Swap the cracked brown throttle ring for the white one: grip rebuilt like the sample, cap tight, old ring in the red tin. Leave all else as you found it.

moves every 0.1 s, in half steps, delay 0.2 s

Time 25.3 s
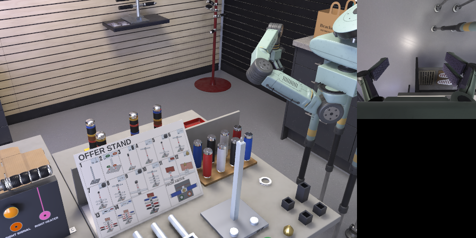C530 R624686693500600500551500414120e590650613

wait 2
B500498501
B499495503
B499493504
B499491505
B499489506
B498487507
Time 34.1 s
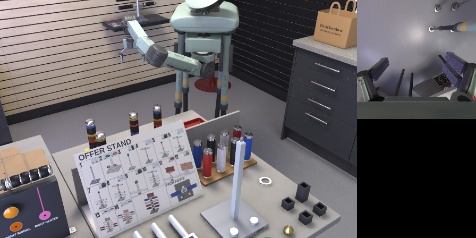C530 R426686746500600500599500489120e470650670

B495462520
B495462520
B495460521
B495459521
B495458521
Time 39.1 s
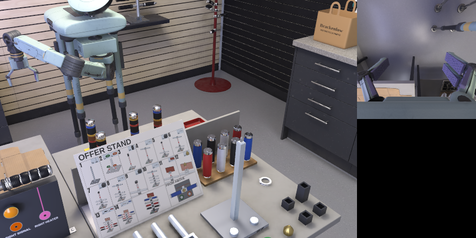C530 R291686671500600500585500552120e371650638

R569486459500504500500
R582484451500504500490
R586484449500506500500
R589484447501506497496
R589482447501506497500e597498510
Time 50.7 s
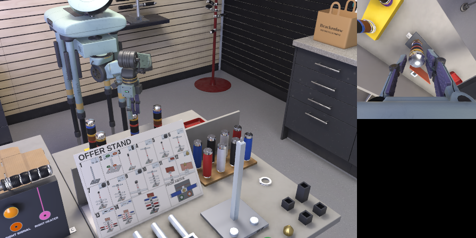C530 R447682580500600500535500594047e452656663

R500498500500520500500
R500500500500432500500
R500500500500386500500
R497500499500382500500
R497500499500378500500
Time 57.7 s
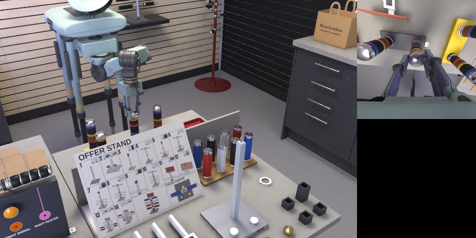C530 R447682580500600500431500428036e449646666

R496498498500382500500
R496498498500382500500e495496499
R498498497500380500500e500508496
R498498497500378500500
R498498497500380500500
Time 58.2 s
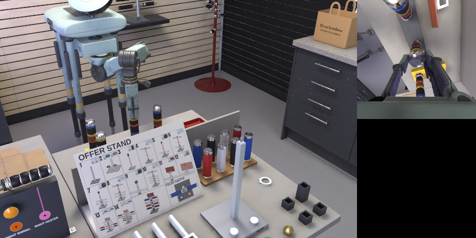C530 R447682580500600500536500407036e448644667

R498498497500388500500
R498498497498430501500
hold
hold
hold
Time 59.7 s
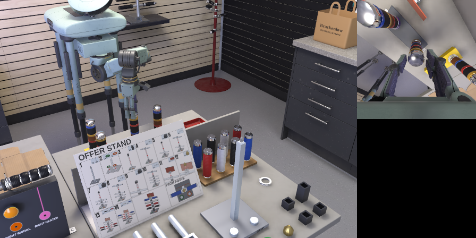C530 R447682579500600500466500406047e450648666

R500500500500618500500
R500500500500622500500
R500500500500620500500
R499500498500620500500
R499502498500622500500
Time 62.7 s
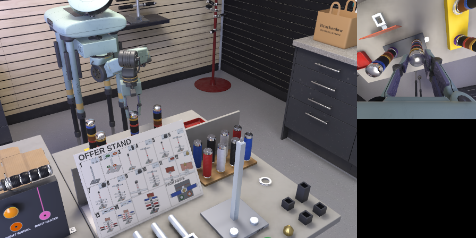C530 R447682580500600501406500466037e450648665

R498500497499380498500
R498500497500382500500e497500499
R498500497498380501500
R498500497500380500500e497498502
R498500497499380498500e502504499
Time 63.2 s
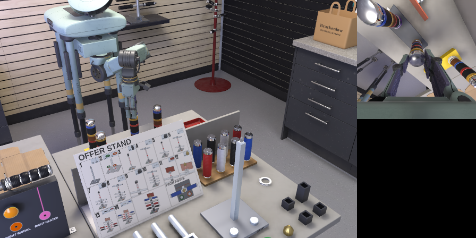C530 R447682580500600501491500400037e448644667

R498500497499378498500
R499500498498378501500
R499500498497388499500
R499500498499428498500
R499500498500472500500
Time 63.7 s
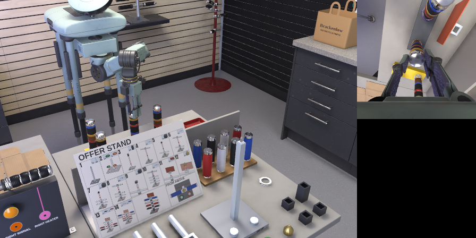C530 R447682580500600500585500448037e448643667

hold
hold
R499500498500552500510
R499500498500602500500
R500500500500620500500
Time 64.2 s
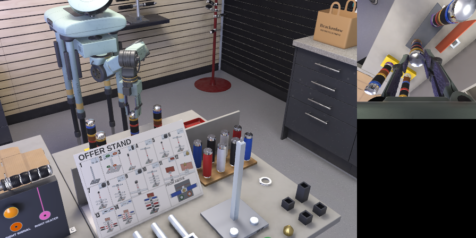C530 R447682580500600500593500464037e447642667

R501500502500622500500
R500500500500620500500
R500500500500620500500
R502500499500622500500
R502500499500622500500
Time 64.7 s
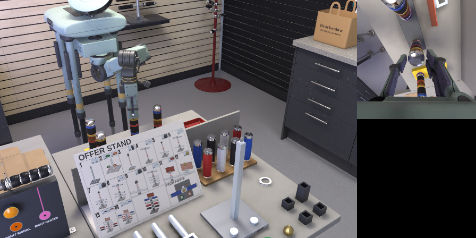C530 R447682579500600500510500401047e449646666

R500502500500622500500
R500500500500620500500
R500500500500620500500
R500500500500622500500
R500500500500620500500
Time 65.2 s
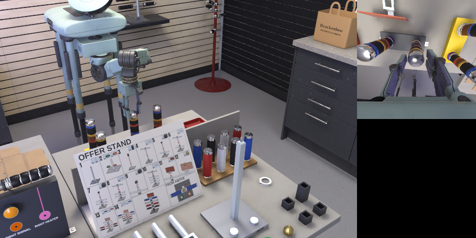C530 R447681579500600500414500448047e450650665

R498500501500622500500
R500502500500620500500
R500500500500620500500
R500500500500622500500
R500500500500622500500
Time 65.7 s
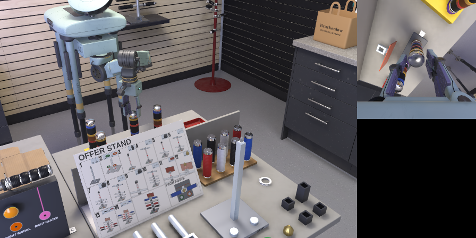C530 R447682579500600500416500554047e451653664

R500500500500618500500
R499500498500620500500
R500500500500622500500
R500500500502620499500
R500500500500622500500
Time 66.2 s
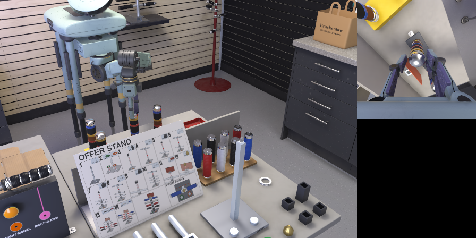C530 R447681579500600500513500599047e452655663

R499500498500606500481
R500500500500522500500e498486508
R500500500500430500500
R501498502500388500500
R497500499500380500500
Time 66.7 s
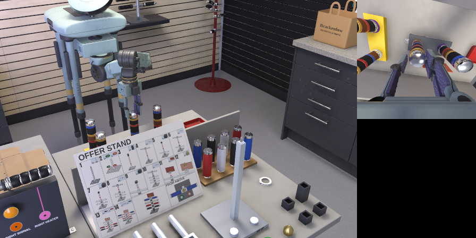C530 R447682579500600500569500573040e452655663

R497500499500380500500
R497500499500380500500
R497500499500380500500
R496500498500380500500
R496500498500380500500
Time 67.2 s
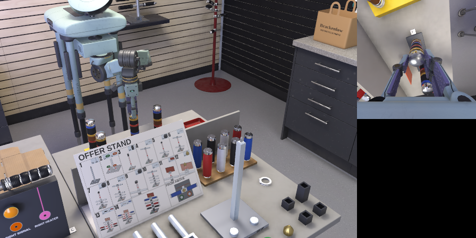C530 R448682580500600500465500594036e451652664

R496500498498380501500
R496500498498378501500e499494503
R498500497499380498500
R498500497499378498500
R498500497499378498500
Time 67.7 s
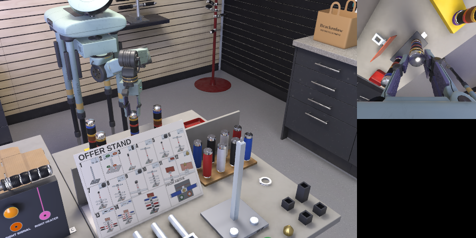C530 R447681580500600501400500510036e450649665

R498500497499380498500
R498500497499378498500
R498500497500378500500
R498500497500380500500
R499498498500380500500e494490501
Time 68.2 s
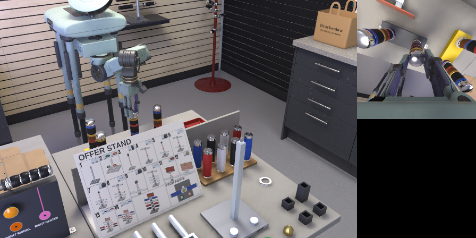C530 R447681580500600500449500414036e449646666

R499496498500378500500e496496498
R499496498500378500500e501504495
R499494498500380500500
R499496498500382500500
R499496498500388500500
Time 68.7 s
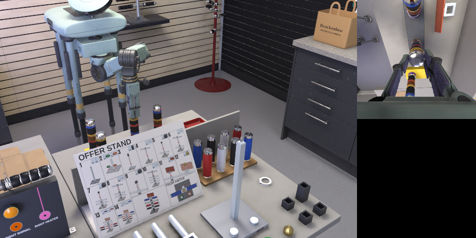C530 R447681580500600500556500417036e448644667

R500496500500428500500
R500498500500474500500
hold
hold
hold
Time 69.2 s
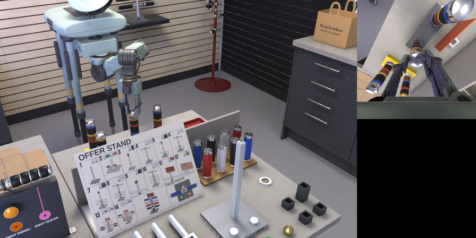C530 R447680579500600500595500468036e446641667

hold
hold
hold
R501500502
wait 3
R500490500
R500482500500504500500
R500480500500522500500
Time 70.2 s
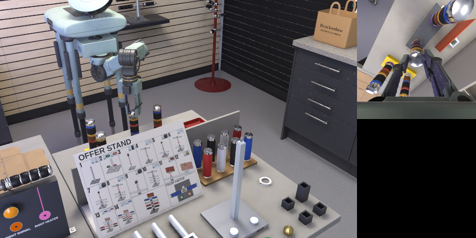C530 R447680580500600500595500467036e447642667

R500482500500544500500
R496486500500566500500
R492490502500580500500
R488496503502590499500
R486500504500598500500
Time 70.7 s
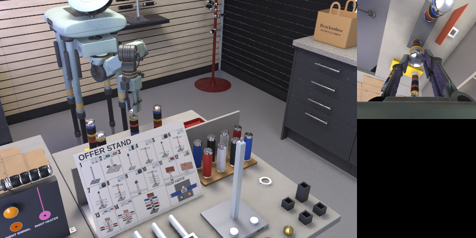C530 R447676580500600500580500440036e445641666

R483504503500602500500
R484506505500602500500
R481506504500604500500
R483504503500602500500
R483504503500604500500
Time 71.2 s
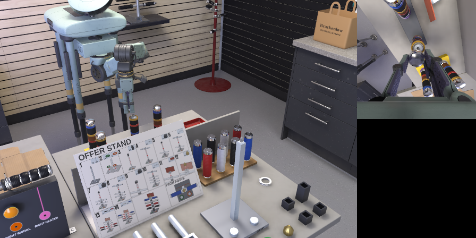C530 R443676581500600500501500400036e447644666

R484504505500602500500
R482504506500602500500
R484504505500604500500
R483504503501602502500
R481504504501604502500
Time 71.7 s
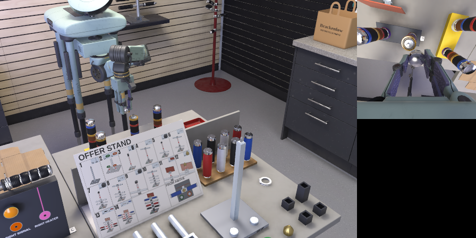C530 R438677582500600500419500442036e450647666

R483504503500602500500
R484504505500602500500
R482504506500606500500
R483504503500602500500
R483504503500602500500
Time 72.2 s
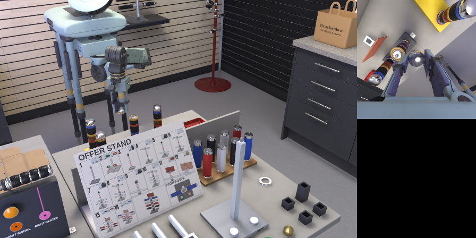C530 R434678583500600500406500534036e451651665

R481504504500602500500
R481504504500604500500e500502500
R483504503500604500500e500500500
R484504505500602500500e502504499
R484504505500602500500
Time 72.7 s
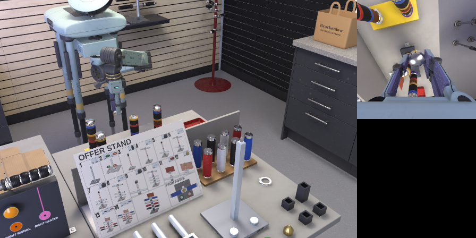C530 R429680584500600500475500597036e452654664

R483504503500604500500e499496503
R483504503500600500500e498494501
R486504504500584500500e501502497
R490504503501564502500
R494500501500536500500
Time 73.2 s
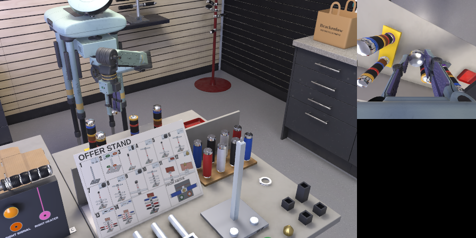C530 R425681585500600500564500577036e452654664

R498500501500514500500
hold
R500500500
R500504500
R498526501
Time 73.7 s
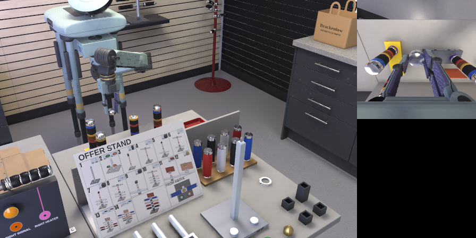C530 R423681585500600500585500553036e452655663

R498554504e517512513
R497582507e524514521
R496598509e527530519
R496606509
R495608508
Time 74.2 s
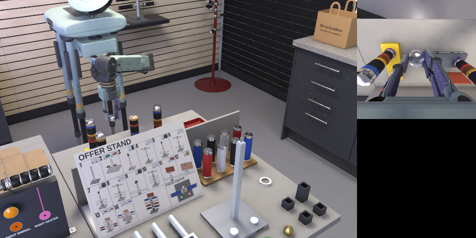C530 R423692586500600500585500553036e455658666

R495600508500500500500
R495588508
R498564504
R500540500
R500518500
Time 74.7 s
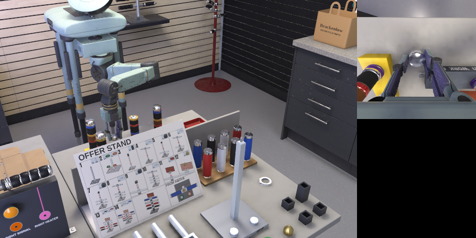C530 R421719588500600500585500553036e461670668

hold
R500500500
hold
R500500500500500500520
hold
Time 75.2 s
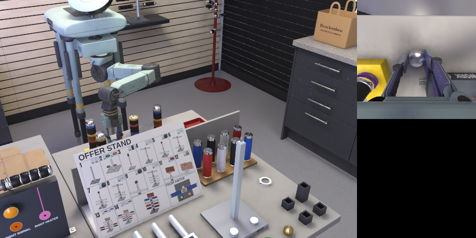C530 R421725588500600500585500553036e462673668

hold
hold
hold
hold
R500496500
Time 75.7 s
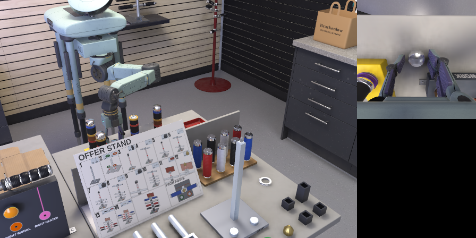C530 R421725588500600500585500553057e462673668

R500474500
R502452499
R507452500495500496500
R515464502488500491500
R525474503478500487500
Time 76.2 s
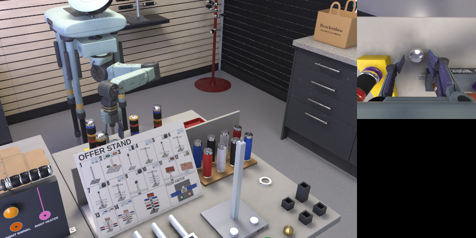C530 R421718588500600499585500553056e461670668

R533478501473500481503
R539478502469500479503
R537478503469500479500
R540478504469502479500
R539480502470502481500
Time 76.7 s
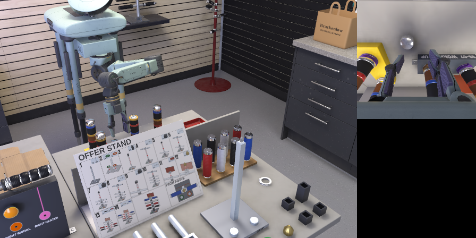C530 R430711589516596477585499553059e466664678

R539480502470500481500
R536482502473500481500
R531488493479500485500
R528498481487500489500
R527510467492500495500
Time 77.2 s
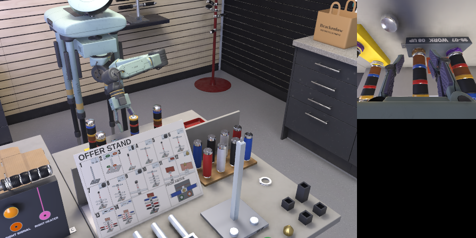C530 R440706589532582452585498553059e470661692

R525516464
R516510476
R505504492
hold
hold
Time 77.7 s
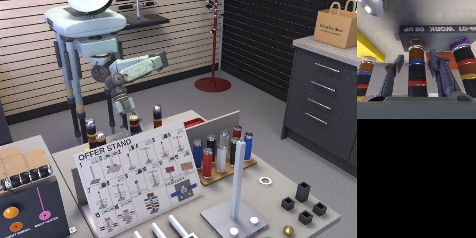C530 R445708583535579449585497553059e471663692

R506504490500500500494
R511506479500500500473
R510506482
hold
hold
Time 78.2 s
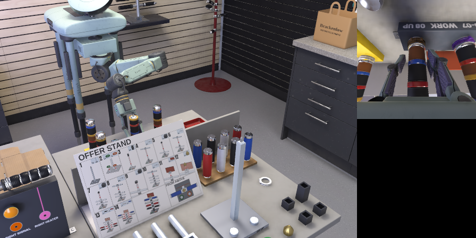C530 R447709580535579449585497553048e470664690

hold
hold
R500500500500500500493
hold
hold
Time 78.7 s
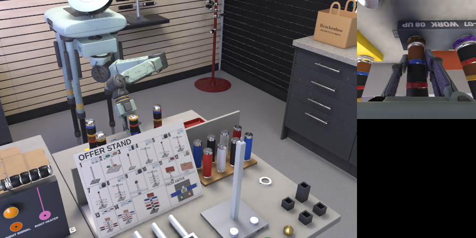C530 R447709580535579449585497553038e470664690

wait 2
R500480500
R500456500
R498430501e491472501
R498416501500500500504e490472499
R500408500
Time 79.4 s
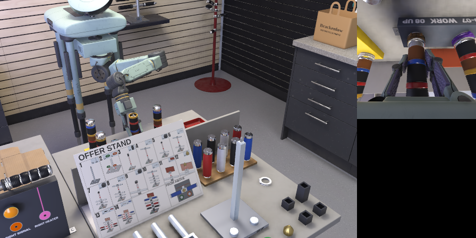C530 R447705580535579449585497553038e470662690

R500410500e489478493
R500412500e491492485
R501424502e490488487
R502440511
R502464522500502500500
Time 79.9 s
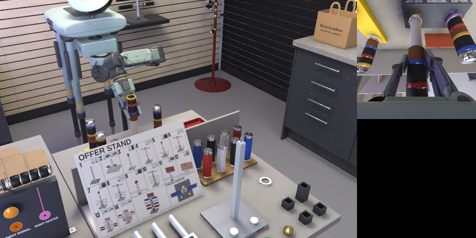C530 R447682580534579449585497553038e467656688

R507494543500506500500
R509516562500510500500
R512532582500512500500
R513540592500512500500
R523548589501512502500
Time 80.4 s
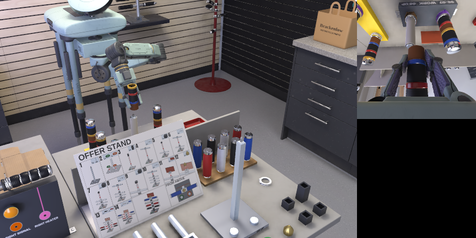C530 R448675589532578447587497549038e469655696

R533560583503514501500e522552608
R543568568503514501500
R549576555501514502500
R554582540500514500500
R551586530502512499500
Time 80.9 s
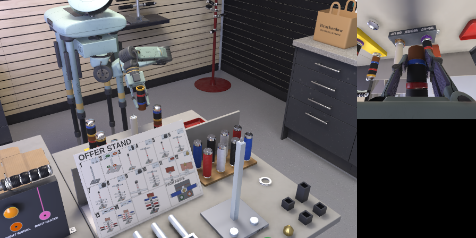C530 R455689611526578444592497538038e476669724

R536586521502508499500
R524586513500504500500
R511576507
R502564503e496540509
R500546500e497528499
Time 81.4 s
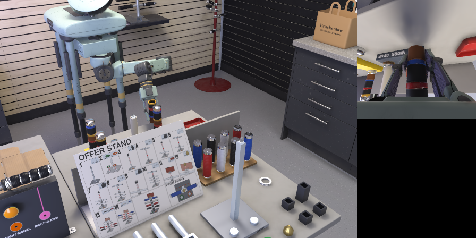C530 R466712619520579442596497529038e476688739

R500526500e498520501
R500510500e500508500
hold
hold
hold
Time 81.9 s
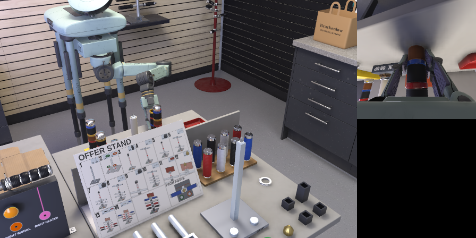C530 R467723619520578441596497530038e475695741

R500500500500500500522
hold
hold
hold
hold
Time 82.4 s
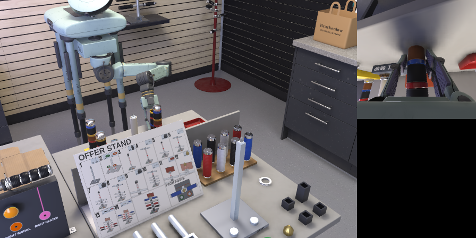C530 R467723619520579442596497530048e475695741

hold
R498500504
R493494523
R487486545
R483480557
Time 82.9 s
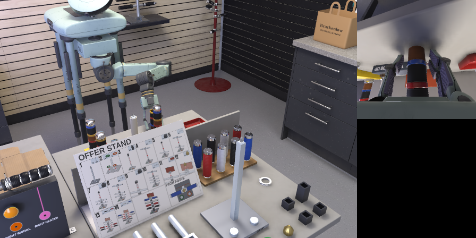C530 R466723620520579442596497529060e475695741

R478476560
R475462543502498499500
R470442525502494499500
R463426508502492499500
R454420497502490499500
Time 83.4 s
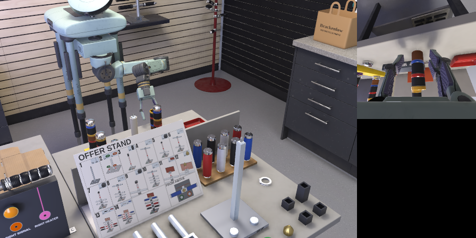C530 R460715633522578442595497531060e471692752

R449430477502490499500
R449448454500490500500
R449470430500490500500e513438390
R450488416501488497500
R460504410501490497500
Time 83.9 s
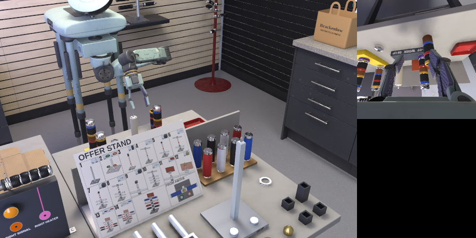C530 R448697627528579445592496540060e474673740

R467516406499490498500
R481532406499490498500
R493542411499490498500
R505548415500490500500
R515550419500492500500e489524427
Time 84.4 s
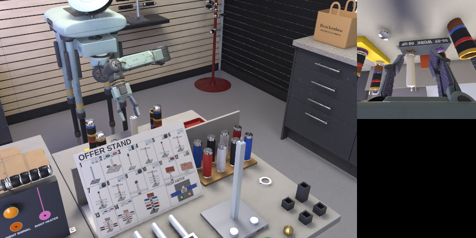C530 R439701602535579449587494549060e473661707

R524542427e492528444
R531528439499500498496e495522464
R531518454499500498500
R523514468
R513508483
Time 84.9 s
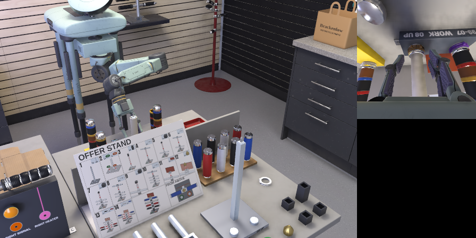C530 R445711583538579451584493553057e471665689

R504502495
hold
R501502502500500500479
hold
R500500500
hold
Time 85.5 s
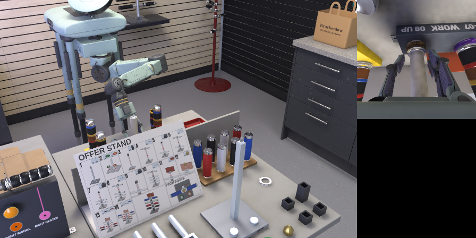C530 R447713580538579451584493553056e470667687

hold
hold
hold
R500500500500500500493
R500500500500500500504
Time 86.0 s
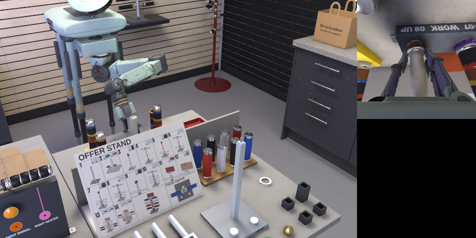C530 R447713580538579451584493553041e470667687

hold
hold
hold
hold
R500472500
R500442500
